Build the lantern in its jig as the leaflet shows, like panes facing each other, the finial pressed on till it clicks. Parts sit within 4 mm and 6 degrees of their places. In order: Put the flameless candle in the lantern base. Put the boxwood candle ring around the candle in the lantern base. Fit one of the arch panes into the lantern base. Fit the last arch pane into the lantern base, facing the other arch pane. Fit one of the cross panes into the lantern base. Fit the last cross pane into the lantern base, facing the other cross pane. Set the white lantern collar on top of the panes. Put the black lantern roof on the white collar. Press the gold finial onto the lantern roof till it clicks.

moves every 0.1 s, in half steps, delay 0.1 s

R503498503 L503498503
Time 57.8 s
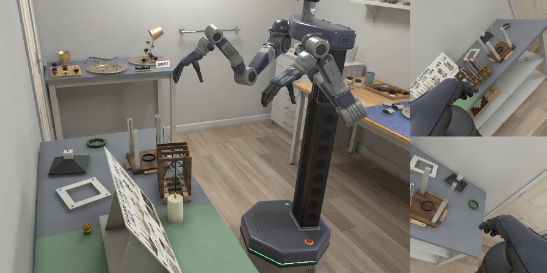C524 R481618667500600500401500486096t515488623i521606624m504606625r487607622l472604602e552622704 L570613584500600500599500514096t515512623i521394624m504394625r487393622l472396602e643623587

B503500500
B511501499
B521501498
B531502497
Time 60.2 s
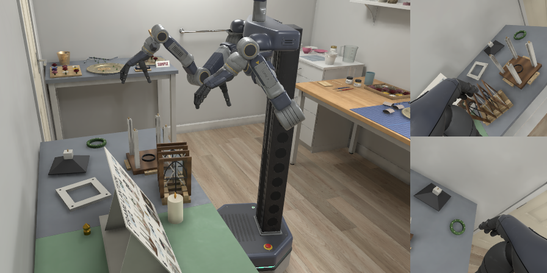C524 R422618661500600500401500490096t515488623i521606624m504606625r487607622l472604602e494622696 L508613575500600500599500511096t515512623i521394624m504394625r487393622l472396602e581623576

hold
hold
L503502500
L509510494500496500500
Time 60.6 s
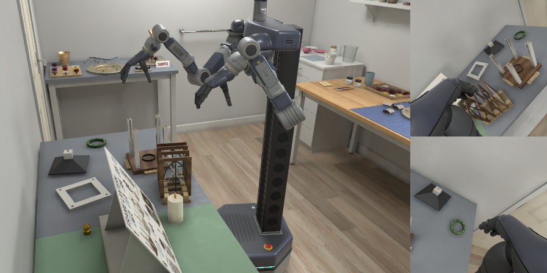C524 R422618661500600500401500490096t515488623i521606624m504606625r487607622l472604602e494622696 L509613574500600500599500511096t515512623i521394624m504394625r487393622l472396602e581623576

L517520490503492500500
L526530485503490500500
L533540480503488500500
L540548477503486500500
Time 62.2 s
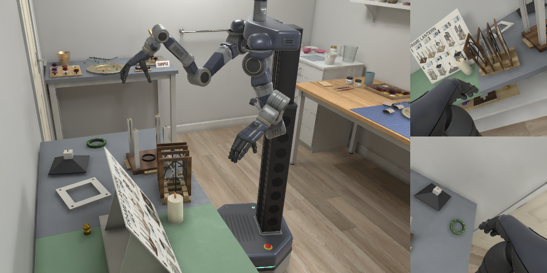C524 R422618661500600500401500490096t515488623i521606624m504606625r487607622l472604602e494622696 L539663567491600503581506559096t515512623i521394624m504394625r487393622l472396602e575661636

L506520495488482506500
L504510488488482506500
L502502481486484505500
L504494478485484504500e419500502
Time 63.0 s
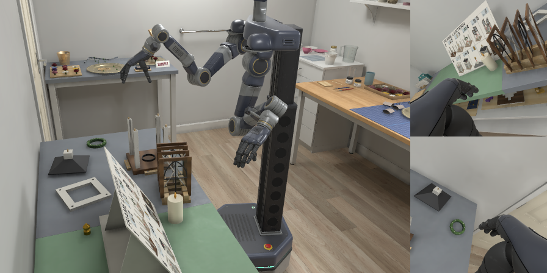C524 R422618661500600500401500490096t515488623i521606624m504606625r487607622l472604602e494622696 L541662556487597480563524574096t515512623i521394624m504394625r487393622l472396602e539663639

L514480478488490499500e458490479
L513482482490492500500e469492482
L510486490493494500500e480494487
L506492495e488496493
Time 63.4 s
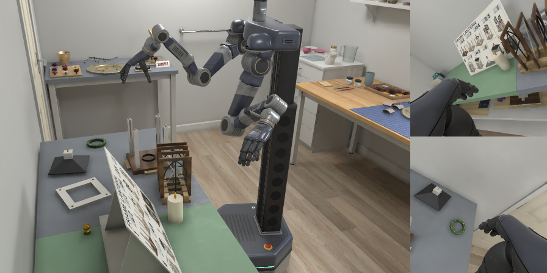C524 R422618661500600500401500490096t515488623i521606624m504606625r487607622l472604602e494622696 L543659552489595472558529576096t515512623i521394624m504394625r487393622l472396602e532661635

hold
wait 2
L503498502
hold
L499498502
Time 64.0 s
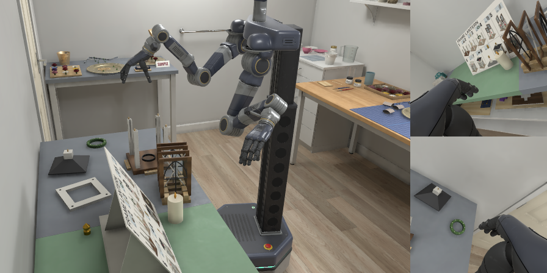C524 R422618661500600500401500490096t515488623i521606624m504606625r487607622l472604602e494622696 L543659551490595472558529576096t515512623i521394624m504394625r487393622l472396602e532661635

L494496498499502502500
L486494495496504505500
L477492490497506508500
L468488486496508509500
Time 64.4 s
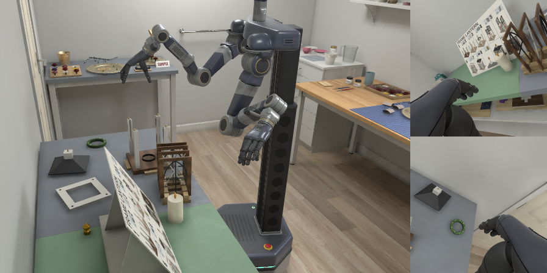C524 R422618661500600500401500490096t515488623i521606624m504606625r487607622l472604602e494622696 L541658550487595471559531575096t515512623i521394624m504394625r487393622l472396602e531661634

L460486483494510511500
L453482480493512512500e488496486
L446474475492514514500e489494482
L439468472491516516500e488494479
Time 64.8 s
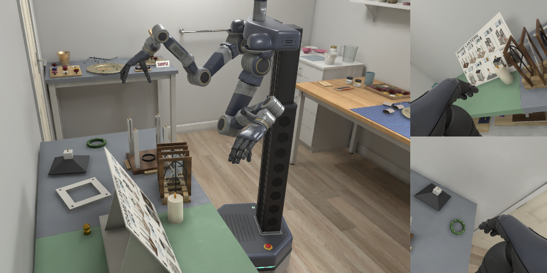C524 R422618661500600500401500490096t515488623i521606624m504606625r487607622l472604602e494622696 L531655546477592469562539568096t515512623i521394624m504394625r487393622l472396602e529659630

L432462471490516517500e488492476
L429458472488518516500e489492474
L426450472486520515500e491490468
L423444473485522516500e492490464
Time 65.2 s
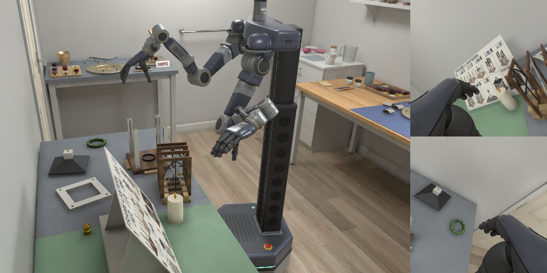C524 R422618661500600500401500490096t515488623i521606624m504606625r487607622l472604602e494622696 L514646539462586466565551556096t515512623i521394624m504394625r487393622l472396602e526657624

L422438474485522516500e494488461
L422434477485522514500e497486458
L424432481483522512500e499484454
L428430483484524511500e503484452
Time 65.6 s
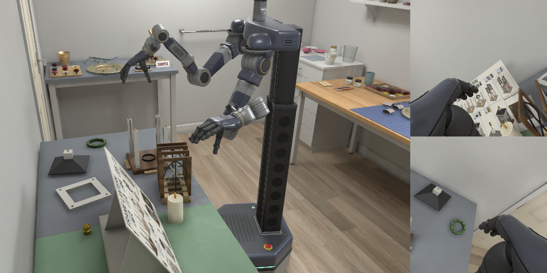C524 R422618661500600500401500490096t515488623i521606624m504606625r487607622l472604602e494622696 L496632532447577465567563538096t515512623i521394624m504394625r487393622l472396602e525654614

L430432487484524508500e508482449
L434436491485522504500e513482450
L438444493486522502500e516480449
L442450497486520499500e521478448
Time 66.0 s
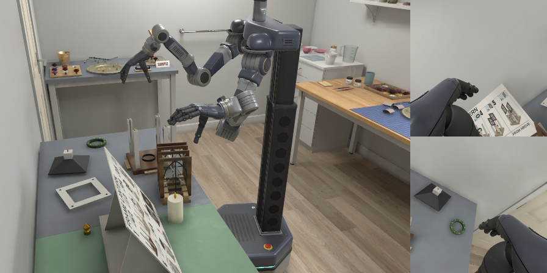C524 R422618661500600500401500490096t515488623i521606624m504606625r487607622l472604602e494622696 L480618529438571467570569518096t515512623i521394624m504394625r487393622l472396602e528650602

L450460497488518493500e526478449
L455472496489518492500e530476447
L462484494491516488500e533476450
L470496493494512485500e536474455
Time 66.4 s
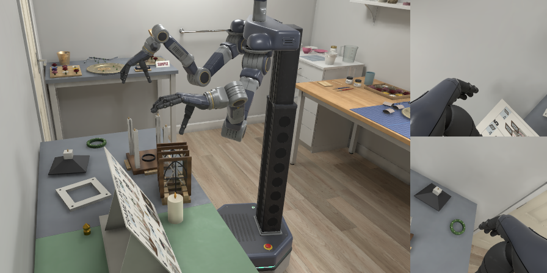C524 R422618661500600500401500490096t515488623i521606624m504606625r487607622l472604602e494622696 L469611528438572470575566502096t515512623i521394624m504394625r487393622l472396602e534645591

L477506490496510485500e540472457
L485516486498508483500e542472461
L495526484499506482500e542474464
L504530481499502482500e541474468
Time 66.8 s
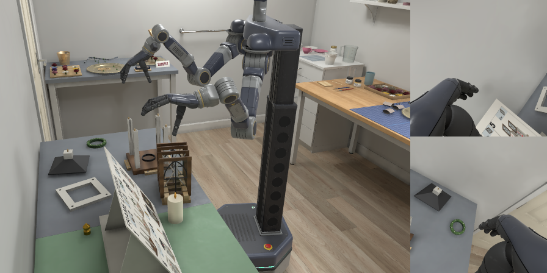C524 R422618661500600500401500490096t515488623i521606624m504606625r487607622l472604602e494622696 L464614525446579472583555495096t515512623i521394624m504394625r487393622l472396602e543638582

L511536478500500480500e542474471
L517538478502498481500e541474476
L524540475502498481500e538474479
L526538475502498484500e535476484
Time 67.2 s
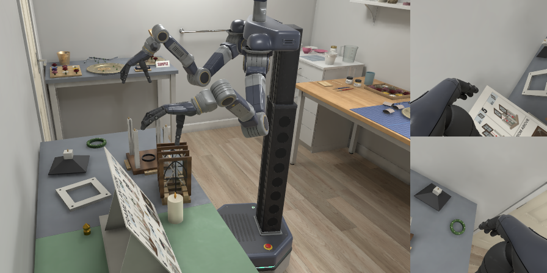C524 R422618661500600500401500490096t515488623i521606624m504606625r487607622l472604602e494622696 L467623519459587473591542496096t515512623i521394624m504394625r487393622l472396602e552633576

L530536477502496484500e531478486
L530534480501494486500e528482489
L528528483501494488500e524484491
L525522486503496490500e519486492
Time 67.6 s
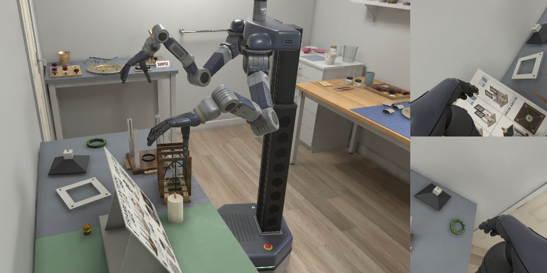C524 R422618661500600500401500490096t515488623i521606624m504606625r487607622l472604602e494622696 L473632514470591473595531499096t515512623i521394624m504394625r487393622l472396602e559629574

L520516490503498492500e512488494
L515512494501498496500e508492496
L508504499500498497500
hold
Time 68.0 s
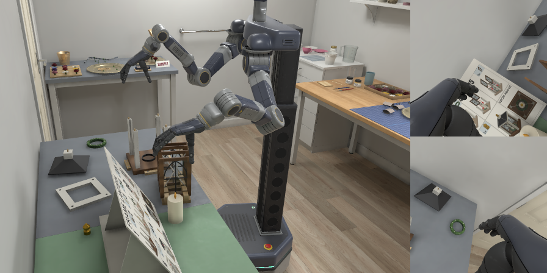C524 R422618661500600500401500490096t515488623i521606624m504606625r487607622l472604602e494622696 L477635511475593474597526502096t515512623i521394624m504394625r487393622l472396602e562627573

hold
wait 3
L504496505
hold
hold
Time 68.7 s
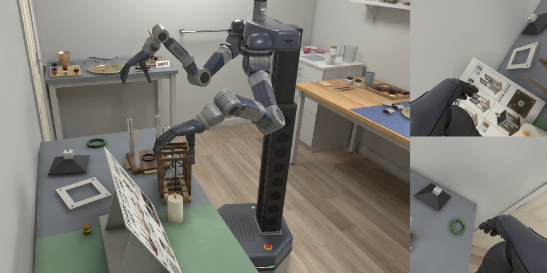C524 R422618661500600500401500490096t515488623i521606624m504606625r487607622l472604602e494622696 L477635511476593474597526502096t515512623i521394624m504394625r487393622l472396602e562627573

R502498504500498500500 L503502502t500499500i500501500m500501500r500501500
R502500504499488502500 L503522502t500491501i500509501m500509500r500509500l500507504
R500502503496478502500 L503546502t500489501i500513501m500512500r500512500l500509505
R499504504495470504500 L502568504t500486501i500513501m500512500r500512500l501509504
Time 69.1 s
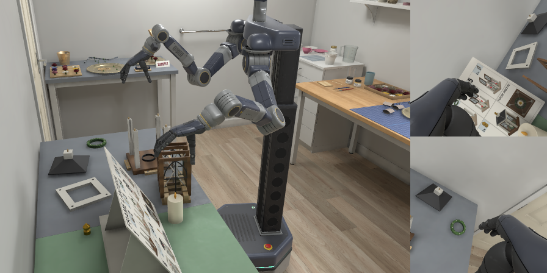C524 R422619661499600500401499483096t515488623i521606624m504606625r487607622l472604602e494623697 L477639511476593474597526502092t515507624i521400625m504399625r488399622l472399604e562630575

R501504506495464504500 L502580501t500494500i500505500m500505500r500505500l501504502
R501504506495462504500 L502584501t500495500i500504500m500505500r500505500l500502501
R501504506495464504500 L503580502t500497500i500501500m500501500r500504500l500503501e499526522
R502506504495464504500 L502564504499502502500t500491500i500505500m500503500e501518516
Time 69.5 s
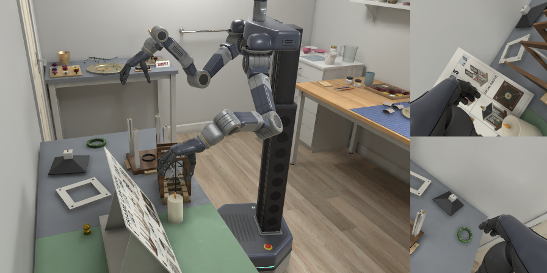C524 R422620661497600496409496458096t515488623i521606624m504606625r487607622l472604602e493626700 L477657511476593474597526502073t515497624i521410625m504408625r488408622l472406607e561637580

R500504503495462504500 L503544502t500497500i500501500m500501500
R499504504495462504500 L503522502t500501500m500502500l500501501
R500506507495464504500 Li500498500l500502501
R501506506495464504500 Ll500501501
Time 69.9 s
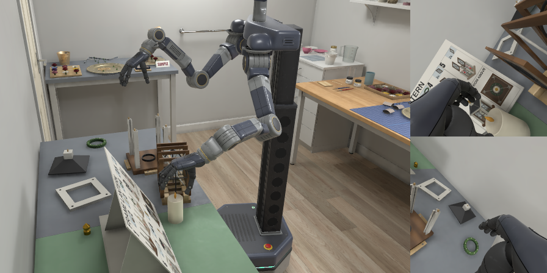C524 R421621661497600491425492434096t515488623i521606624m504606625r487607622l472604602e491627704 L478665511475593474596526501068t515494624i521412626m504410625r488410622l472409608e561639582

R501504506495462504500 Ll500499500
R500504503495462504500 Lt500501500
R499504504495464504500
R499504504495464504500
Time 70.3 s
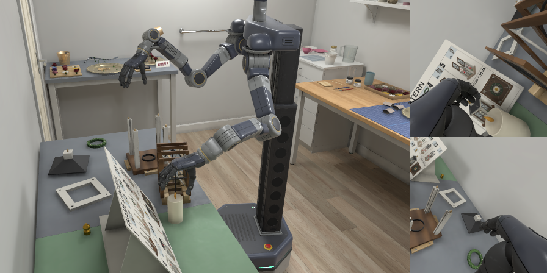C524 R421622662497599487447487416096t515488623i521606624m504606625r487607622l472604602e488626706 L478665511475593474596526501070t515495624i521411626m504410625r488410622l472408608e561639582

R499504504494464505500
R502504504494462505500
R501504506495462504500
R499504504495464504500
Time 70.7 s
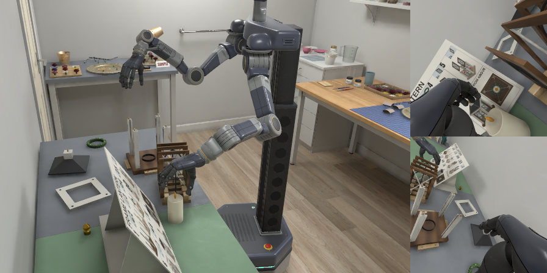C524 R421624662498598482474482405096t515488623i521606624m504606625r487607622l472604602e485623709 L478665511475593474596526501070t515495624i521411626m504410625r488410622l472408608e561639582

R499506504496464505500
R500504503498470503500
R499502504496478502500
R502500504497488500500
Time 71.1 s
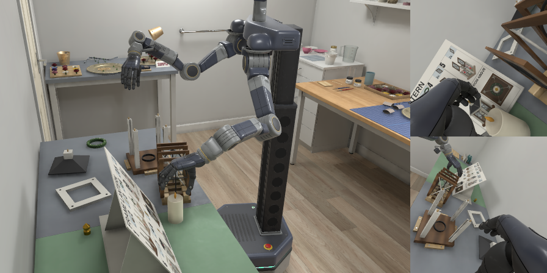C524 R420625662500598479498479402096t515488623i521606624m504606625r487607622l472604602e481618712 L478665511475593474596526501070t515495624i521411626m504410625r488410622l472408608e561639582

L502498504
hold
hold
hold
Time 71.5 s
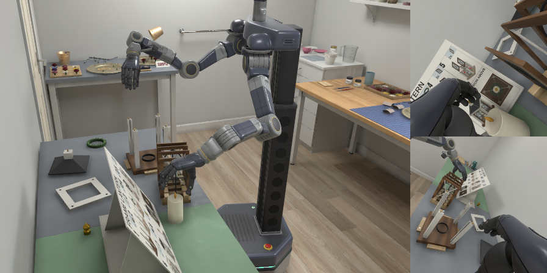C524 R420625662501598479501479402096t515488623i521606624m504606625r487607622l472604602e481618712 L478665512475593474596526501070t515495624i521411626m504410625r488410622l472408608e561639582

hold
hold
R504498505
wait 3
L502518501500498500500
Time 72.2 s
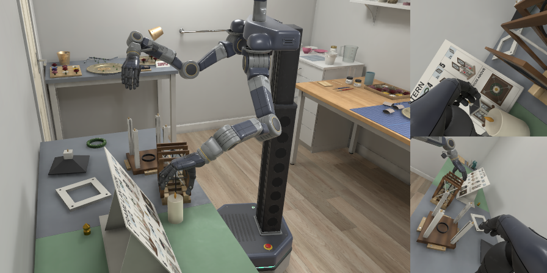C524 R420625662501598479501479402096t515488623i521606624m504606625r487607622l472604602e481618712 L478665512475593474596526501070t515495624i521411626m504410625r488410622l472408608e561639582

L500538500
L499544502
L500540503
L503536502
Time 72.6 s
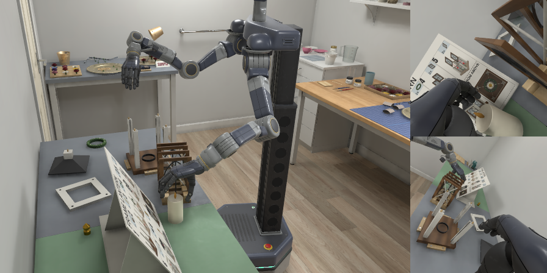C524 R420625662501598479501479402096t515488623i521606624m504606625r487607622l472604602e481618712 L477674511475593474597526502070t515495624i521411626m504410625r488410622l472408608e560642584

L503530502
L502516501
hold
hold
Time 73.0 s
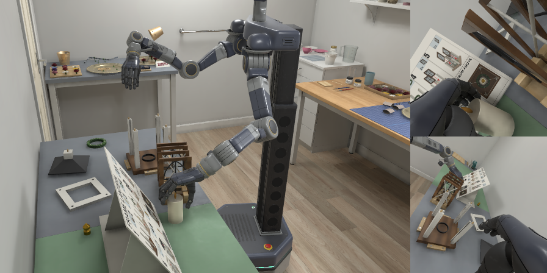C524 R420625662501598479501479402096t515488623i521606624m504606625r487607622l472604602e481618712 L477679511475593474596526502070t515495624i521411626m504410625r488410622l472408608e559643585

hold
Lt502487500i500508500m500506500
Li501508500m499505501
Lt502488500i501508500m499505501
Lt501494500i500506501m500505501
L502498504t501496500i500505500m500506500
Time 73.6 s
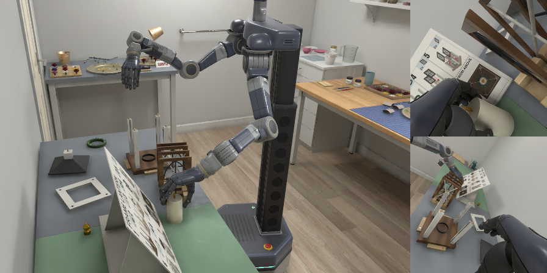C524 R420625662501598479501479402096t515488623i521606624m504606625r487607622l472604602e481618712 L477679511475593474596526502052t517484625i522418626m503416626r488410622l472408608e559643585

Lt501495500i500506500m500506500
Li500507499m500506499
Lt500495499m500507499
Lm501506499
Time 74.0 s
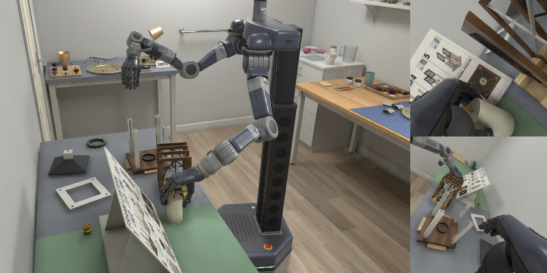C524 R420625662501598479501479402096t515488623i521606624m504606625r487607622l472604602e481618712 L477679511475593474596526502048t517484625i522421626m503421626r488410622l472408608e559643585

Lt500493499i500504500m501504499
hold
hold
L502480501
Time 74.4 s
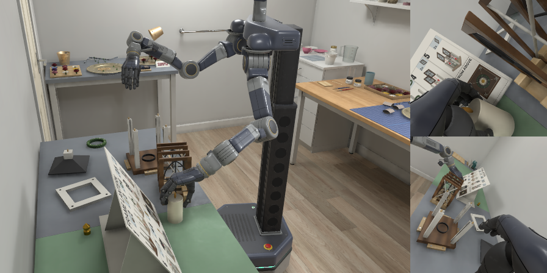C524 R420625662501598479501479402096t515488623i521606624m504606625r487607622l472604602e481618712 L477679511475593474597526502048t517485625i522422626m504421626r488410622l472408608e559643585

L502462501
L502450501
L503450502
L503468502
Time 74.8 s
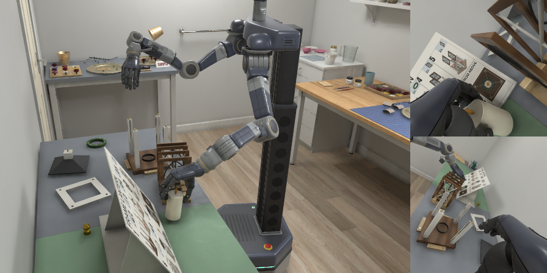C524 R420625662501598479501479402096t515488623i521606624m504606625r487607622l472604602e481618712 L477671511475593474597526502047t517484625i522422626m504422626r488410622l472408608e560641584

hold
L500496503
hold
L500492503
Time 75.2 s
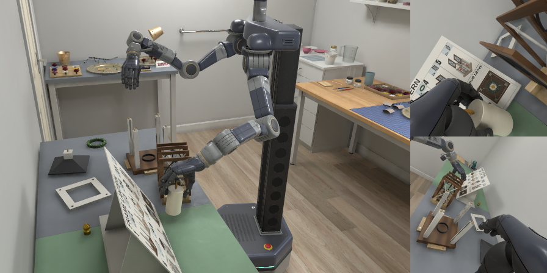C524 R420625662501598479501479402096t515488623i521606624m504606625r487607622l472604602e481618712 L477669511475593474596526502047t517484625i522422626m504422626r488410622l472408608e560641583

L502464504e507486488
L502432504500498500500e510476480
L504406505e506470475
L500394510498498499500e503466472
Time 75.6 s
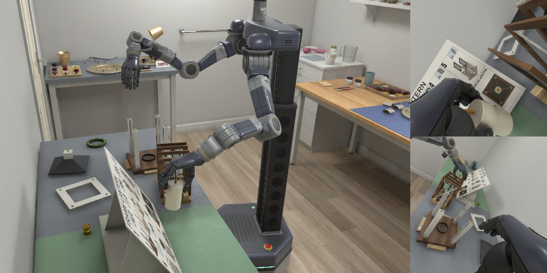C524 R420625662501598479501479402096t515488623i521606624m504606625r487607622l472604602e481618712 L477659511476593474597526503047t517484625i522422626m504422626r488410622l472408608e562637580

L496392519e503464472
L492396531498498499500
L486402545
L480412560500498500500
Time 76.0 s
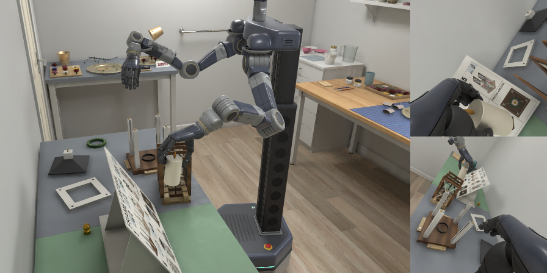C524 R420625662501598479501479402096t515488623i521606624m504606625r487607622l472604602e481618712 L476636516477593472597525504047t517484625i522422626m504422626r488410622l472408608e563630575

L474430578500498500500
L471448588498498499500e492492494
L467468598498498499500e491498498
L466482602500498500500e483506502
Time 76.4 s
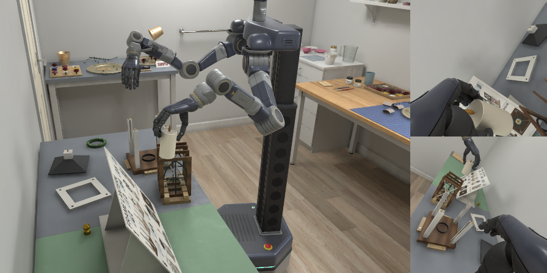C524 R420625662501598479501479402096t515488623i521606624m504606625r487607622l472604602e481618712 L470623533478593471597525505047t517484625i522422626m504422626r488410622l472408608e561628574

L465494604500498500500e479510504
L465498604500496500500
L465498604
L467498605
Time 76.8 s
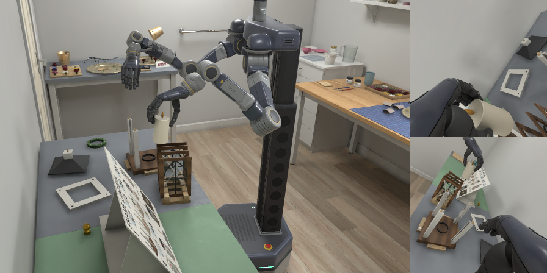C524 R420625662501598479501479402096t515488623i521606624m504606625r487607622l472604602e481618712 L461622555479593470597525507047t517484625i522422626m504422626r488410622l472408608e555630575

L467498605498498499500e454494498
L464498605e445488496
L465498604500498500500e437488500
L467504605500498500500e431490506
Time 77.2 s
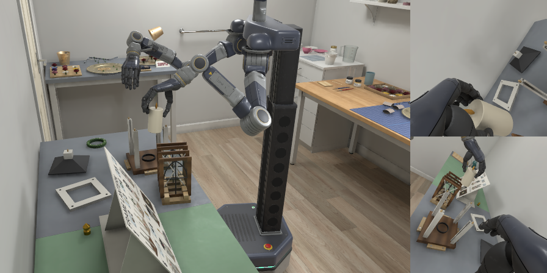C524 R420625662501598479501479402096t515488623i521606624m504606625r487607622l472604602e481618712 L453622578480593469597524508047t517484625i522422626m504422626r488410622l472408608e544629575

L466512602e430494513
L467526598498498499500e434500521
L471546588e450514527
L478566576500498500500e469530534
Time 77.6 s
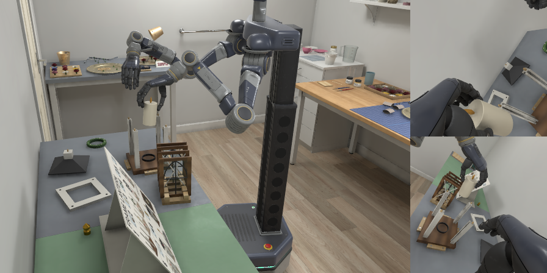C524 R420625662501598479501479402096t515488623i521606624m504606625r487607622l472604602e481618712 L445627600481593468597524510047t517484625i522422626m504422626r488410622l472408608e531629579

L482584557500498500500e492542534
L489594542500498500500e510546533
L495596524500498500500e527546530
L499592512e535542526
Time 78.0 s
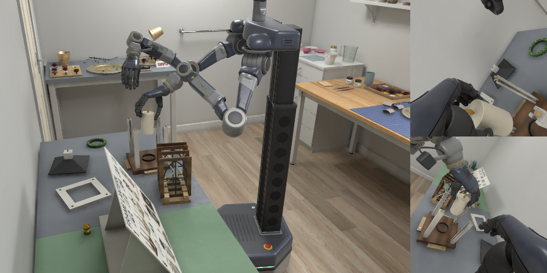C524 R420625662501598479501479402096t515488623i521606624m504606625r487607622l472604602e481618712 L442646611482593468597523512047t517484625i522422626m504422626r488410622l472408608e532639586

L501582506e535534524
L502572504e530528520
L503560502e524522518
L503550502e519516514
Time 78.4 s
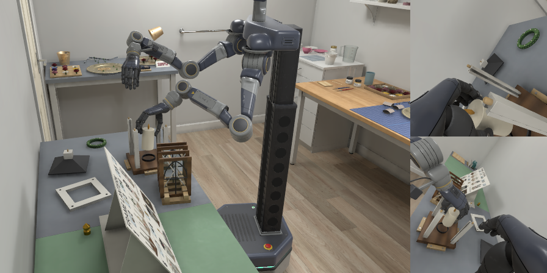C524 R420625662501598479501479402096t515488623i521606624m504606625r487607622l472604602e481618712 L441664611482593468597523512047t517484625i522422626m504422626r488410622l472408608e540646590

L502528501
L502508501
hold
hold
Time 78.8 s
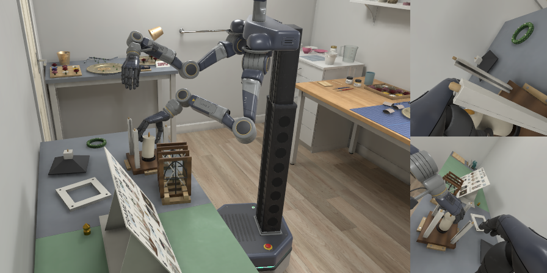C524 R420625662501598479501479402096t515488623i521606624m504606625r487607622l472604602e481618712 L441669611482593468597523512047t517484625i522422626m504422626r488410622l472408608e542647592

hold
L503496502497498500500
L503500502
L502508504497500500500
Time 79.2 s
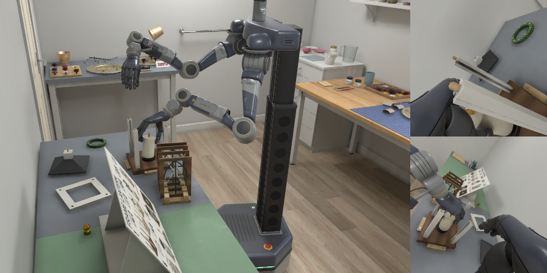C524 R420625662501598479501479402096t515488623i521606624m504606625r487607622l472604602e481618712 L441669611482592467596523512047t517484625i522422626m504422626r488410622l472408608e542647592

L502512501
L502512501497500500500
L502512501
L502514501
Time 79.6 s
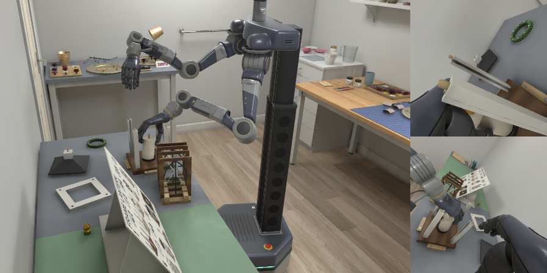C524 R420625662501598479501479402096t515488623i521606624m504606625r487607622l472604602e481618712 L441671612481592465596524512047t517484625i522422626m504422626r488410622l472408608e542648593

L503514500
hold
hold
hold
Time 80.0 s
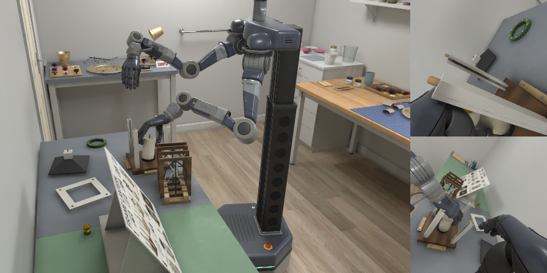C524 R420625663501598479501479402096t515488623i521606624m504606625r487607622l472604602e481618712 L441673612481592465596524512046t517484624i522422626m504422626r488410622l472408608e543649593

hold
L500496500
L500490500
L500486500
L503484502
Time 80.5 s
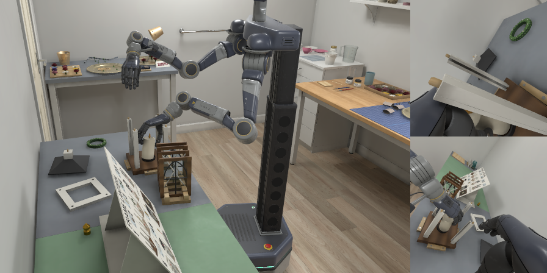C524 R420625662501598479501479402096t515488623i521606624m504606625r487607622l472604602e481618712 L441672611482592465596524512047t517484625i522422626m504422626r488410622l472408608e542648593

hold
L503494502
hold
hold
